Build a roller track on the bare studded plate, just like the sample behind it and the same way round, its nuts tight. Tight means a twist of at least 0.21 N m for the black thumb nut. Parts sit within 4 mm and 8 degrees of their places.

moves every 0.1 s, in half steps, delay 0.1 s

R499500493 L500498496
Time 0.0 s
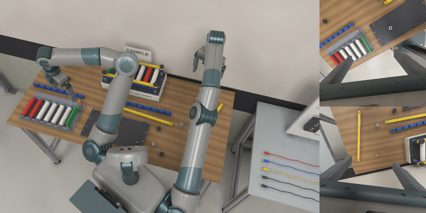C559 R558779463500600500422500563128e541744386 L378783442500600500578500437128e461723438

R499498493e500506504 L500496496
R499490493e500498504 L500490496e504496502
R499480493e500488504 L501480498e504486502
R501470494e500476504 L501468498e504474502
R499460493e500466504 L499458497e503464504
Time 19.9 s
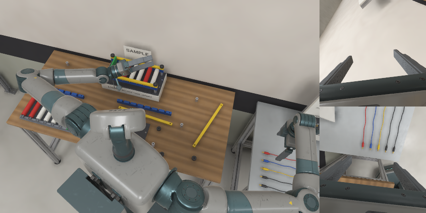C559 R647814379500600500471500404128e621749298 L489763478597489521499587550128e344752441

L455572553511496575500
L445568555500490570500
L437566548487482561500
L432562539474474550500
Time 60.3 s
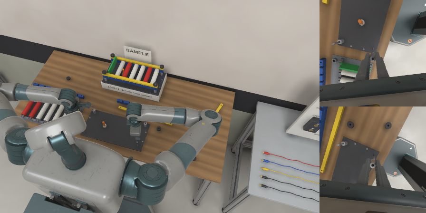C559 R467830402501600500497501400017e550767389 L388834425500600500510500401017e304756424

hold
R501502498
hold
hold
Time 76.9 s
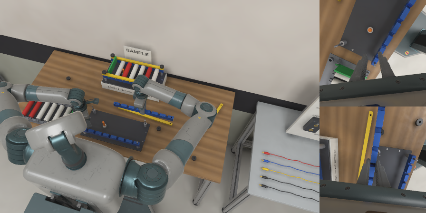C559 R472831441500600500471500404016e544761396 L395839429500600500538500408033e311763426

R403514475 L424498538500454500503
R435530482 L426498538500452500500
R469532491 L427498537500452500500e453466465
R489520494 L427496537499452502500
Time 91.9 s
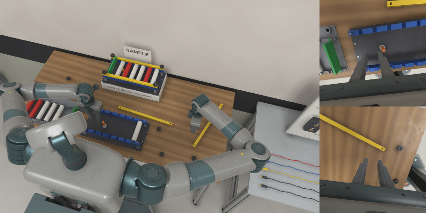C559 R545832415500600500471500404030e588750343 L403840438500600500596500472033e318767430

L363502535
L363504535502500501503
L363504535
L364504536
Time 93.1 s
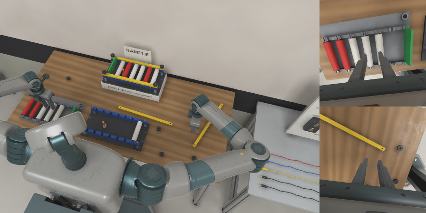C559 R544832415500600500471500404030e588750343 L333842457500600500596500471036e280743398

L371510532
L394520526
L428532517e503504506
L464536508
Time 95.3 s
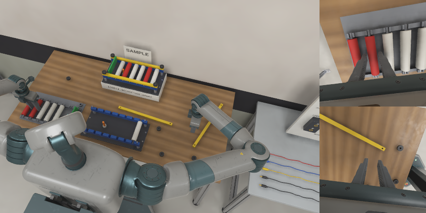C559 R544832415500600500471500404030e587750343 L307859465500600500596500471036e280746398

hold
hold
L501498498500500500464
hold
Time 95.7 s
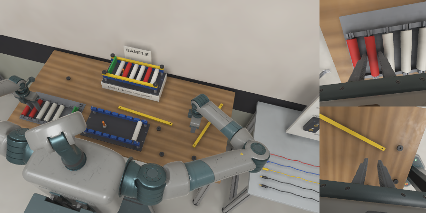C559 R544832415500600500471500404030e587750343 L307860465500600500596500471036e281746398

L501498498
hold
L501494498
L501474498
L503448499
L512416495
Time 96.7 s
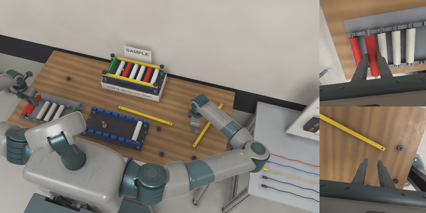C559 R544832415500600500471500404030e587750343 L311844464500600501596500471027e278740394

L628480465
L631490464e527524543
L632492462
L630492461
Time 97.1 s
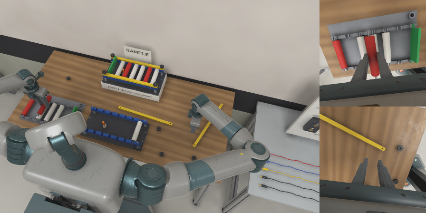C559 R544832415500600500471500404030e587750343 L332840458500600500596501471027e280742397

L630492461
L630492461
L632492462
L632492462
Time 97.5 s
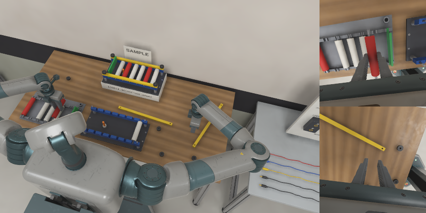C559 R544832415500600500471500404030e587750343 L354839451500600500596500471027e286747406

L631492464e572548571
L629492463e580546573
L629492463e589546573
L630492461e597550570
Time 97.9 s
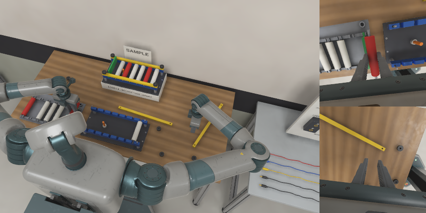C559 R544832415500600500471500404030e587750343 L376838445500600500596500471027e297756417

L630492461e606550568
L630492461e610546566
L629492463
L629492463
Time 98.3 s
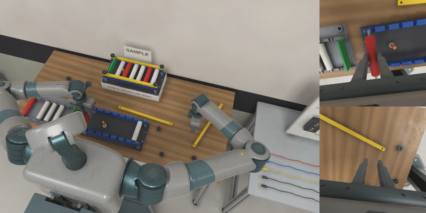C559 R545832415500600500471500404030e587750343 L398837439500600500596500471027e314764428

L629492463
L629492463
L629492463
L629492463
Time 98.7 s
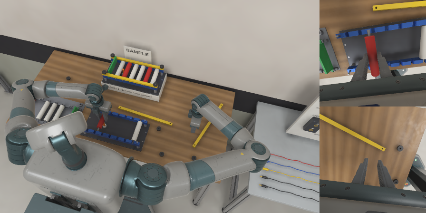C559 R545832415500600500471500404030e588750343 L421836433500600500596500471027e336771437

L629494463e638522524
L625498463e636518516
L614506467e622516507
L583522475
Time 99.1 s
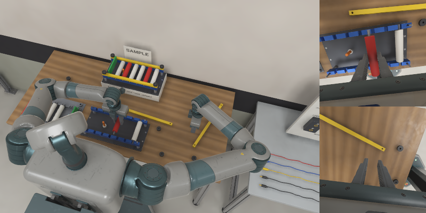C559 R545832415500600500471500404030e588750343 L443835426499600500596500471027e360776441

L548532486
L517528493
L502516496
hold
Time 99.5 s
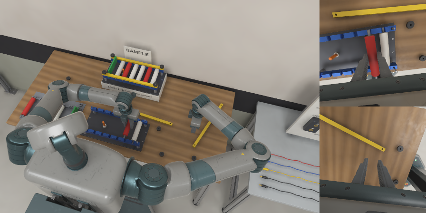C559 R545833415500600500471500404030e587750343 L454840423499600500596501471027e371779440

hold
hold
hold
hold
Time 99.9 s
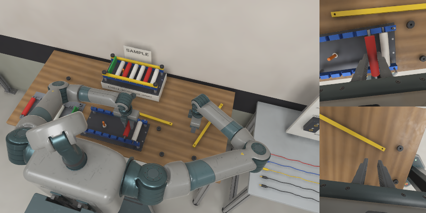C559 R545832415500600500471500404030e588750343 L454841423500600500596500471027e371780440

L496496500
L494496499
hold
hold
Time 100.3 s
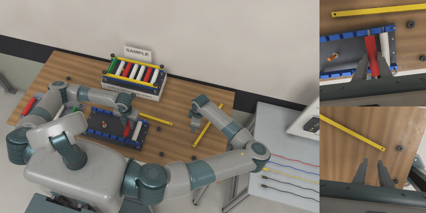C559 R545832415500600500471500404030e588750343 L454840423500600500596500471027e371779440

hold
L498510499
L497522501
L497536501
L497542501
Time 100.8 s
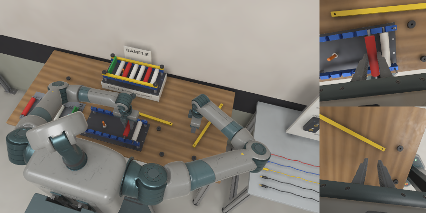C559 R545832415500600500471500404030e588750343 L454842423500600500596500471027e371780440

L496544498
L497542496
L498528499
hold
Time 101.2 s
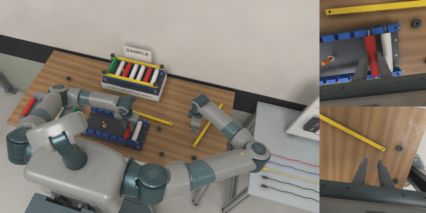C559 R545832415500600500471500404030e588750343 L454850423500600500596500471027e370784437

hold
hold
L498500499500500500510
L498500499500500500506
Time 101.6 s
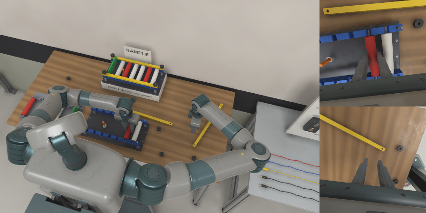C559 R545832415500600500471500404030e587750343 L454851423500600500596500471027e370785437

hold
hold
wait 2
L496484498
L496462498
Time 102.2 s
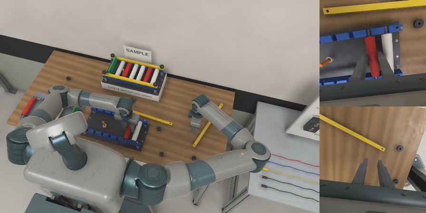C559 R545832415500600500471500404030e588750343 L454852423500600500596500471033e370785437

L483438502
L457424509e466458523
L425434520e429456520
L391460527e395462507
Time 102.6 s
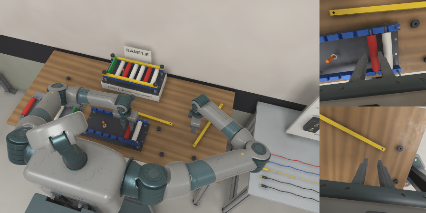C559 R545833415500600500471500404030e588750343 L452843424500600500596500471033e368781439

L372488531e371472492
L364502533e362474480
L362506532e362470471
L364506533e364466463
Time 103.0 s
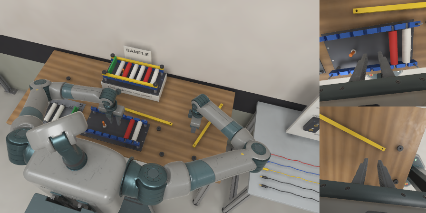C559 R545832415500600500471500404030e588750343 L432839429500600500596500471033e348775439

L362506532e366460458
L362506532
L362506532500498500503
L364504533
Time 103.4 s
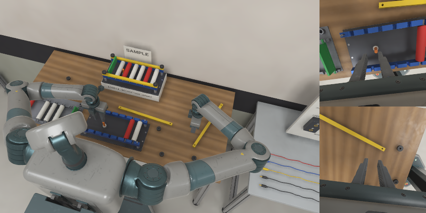C559 R545833415500600500471500404030e588750343 L409840435500600500596500471033e324769432

L364504533
L364504533
L364506533
L364506533
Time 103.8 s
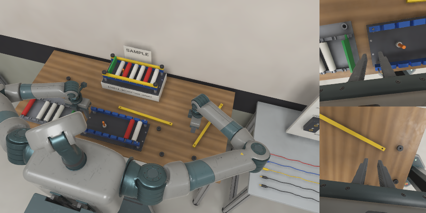C559 R544832415500600500471500404030e588750343 L386841442501600500596499472036e304761421

L365506534
L364504533
L366508532e445448445
L371510532
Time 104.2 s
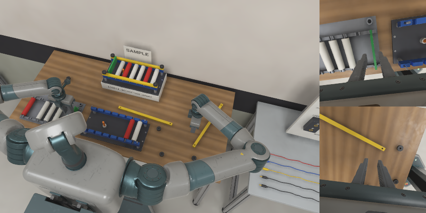C559 R544832415500600500471500404030e588750343 L363843448501600500596499472036e290752410

L394522526
L429536515
L463538506
L486524502
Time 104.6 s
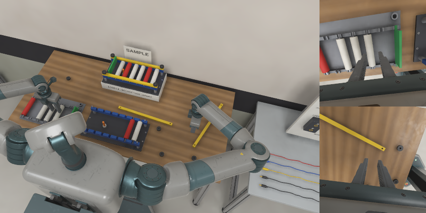C559 R544832415500600500471500404030e587750343 L344846453501600500596499472036e283746402

hold
hold
hold
hold
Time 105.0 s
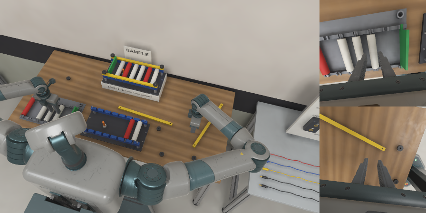C559 R544832415500600500471500404030e587750343 L342849454500600500596500472036e283747402

hold
L503498499
L504498497
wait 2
L501498498
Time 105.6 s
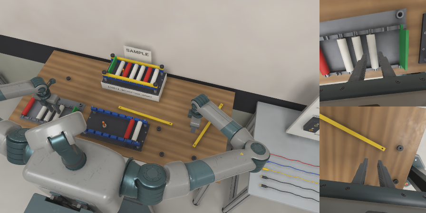C559 R544832415500600500471500404030e587750343 L342849453500600500596500472036e284747402

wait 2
L501520498
L501542498
L501558498
L501554498502502501500
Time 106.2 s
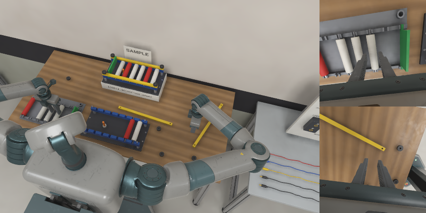C559 R544832415500600500471500404030e587750343 L343852453500600500596500472036e284749403

L501536498
L501518498
hold
hold
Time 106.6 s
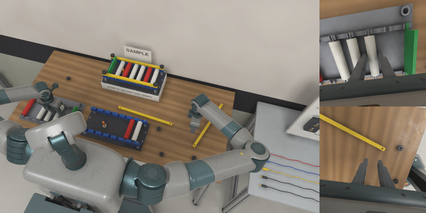C559 R544832415500600500471500404030e587750343 L343860454500600500596500471036e286752404

hold
L501496498500500500464
hold
hold
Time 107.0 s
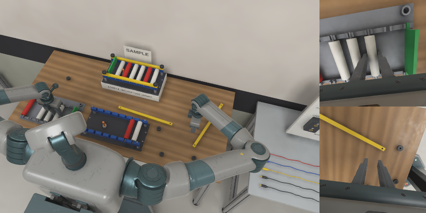C559 R544832415500600500471500404030e587750343 L343860453500600500596500471027e286752404

hold
L501494498
L501474498
L501450498
L509418496
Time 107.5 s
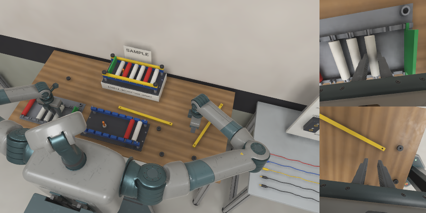C559 R544832415500600500471500404030e587750343 L343859453500600500596500471027e286752404

L524400492
L556402484
L586422477
L613452468
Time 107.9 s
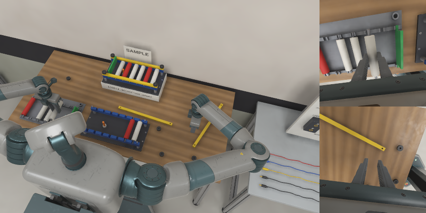C559 R544832415500600500471500404030e587750343 L346844453500600501596500471027e284747403

L623474467e553532563
L628488465
L628490465
L629490463
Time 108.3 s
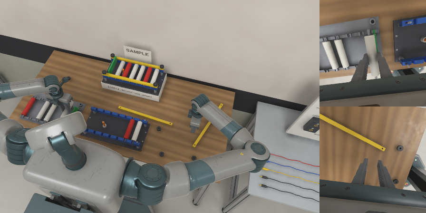C559 R544832415500600500471500404030e587750343 L366838447499600501596501471027e291751412

L628490465
L630492466
L630492466
L630492466e612544567
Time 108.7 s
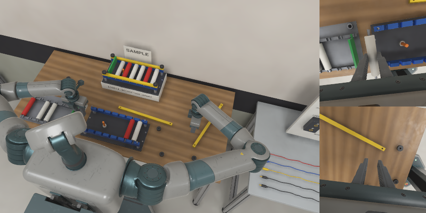C559 R544832415500600500471500404030e587750343 L388837441499600500596501471027e306760423

L628490465e618538563
L629490463e624536557
L628490465e627536550
L628492465e633532544
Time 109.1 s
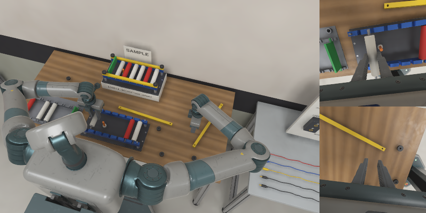C559 R545832415500600500471500404030e588750343 L410836436499600500596501471027e326767434

L627492464
L624496465
L613504468
L582522477
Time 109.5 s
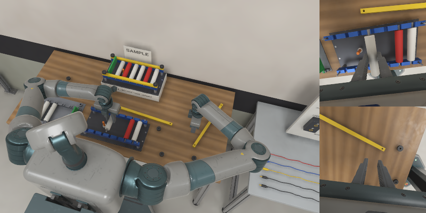C559 R545832415500600500471500404030e588750343 L432835430499600500596501471027e349773440

L546534485
L516530495
hold
hold
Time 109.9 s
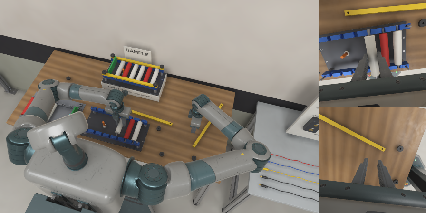C559 R545833415500600500471500404030e588750343 L443840426499600500596501471027e360777440

L496498498501498498500
hold
hold
L497508496
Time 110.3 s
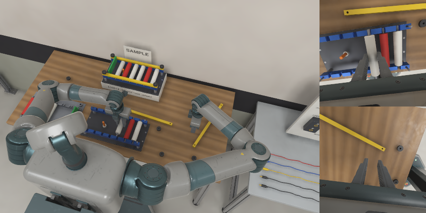C559 R545832415500600500471500404030e588750343 L443841427500600500596500472027e360778440

L496522495
L496536495
L496542498
L498544499500500500500
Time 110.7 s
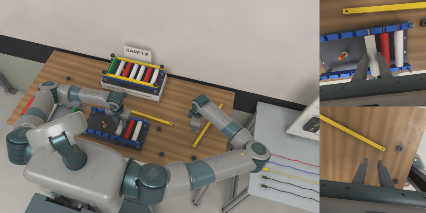C559 R545832415500600500471500404030e588750343 L443844426500600500596500472027e359780439

L498540499
L498526499
hold
hold
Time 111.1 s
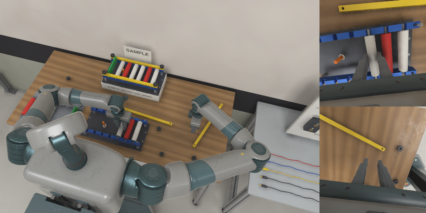C559 R545832415500600500471500404030e588750343 L443851426500600500596500471027e359783437

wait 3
L496498498
hold
hold
L496500498500500500510
L498498499500500500506
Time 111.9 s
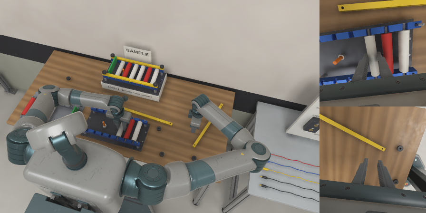C559 R545832415500600500471500404030e588750343 L443851426500600500596500472027e359783437

hold
L498498499
hold
hold
L496486498
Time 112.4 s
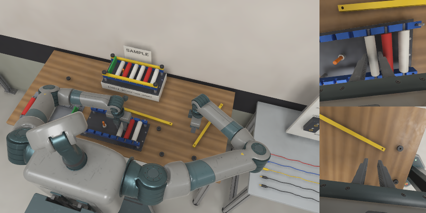C559 R545832415500600500471500404030e588750343 L443851426500600500596500472033e359783437

L496462498e502478514
L483438502
L457424509
L423434519
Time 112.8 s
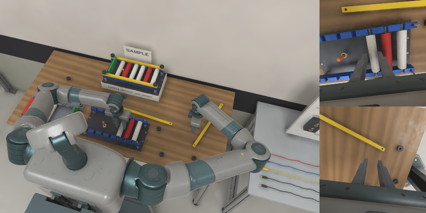C559 R545833415500600500471500404030e588750343 L442845426500600500596500472033e358780438

L391460527
L372488531
L364502533
L361506534e366458458
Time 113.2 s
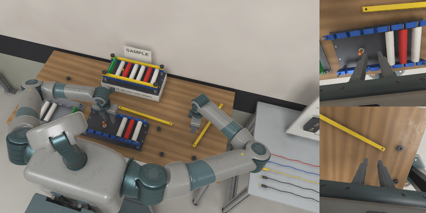C559 R545832415500600500471500404030e588750343 L424839431500600500596500472033e342774438

L363506535
L361506534
L362506532
L362506532500500500503
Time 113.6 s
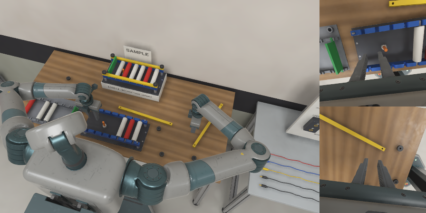C559 R545832415500600500471500404030e588750343 L401840438500600500596500472033e319766430

L363504535
L363504535
L363504535
L363506535
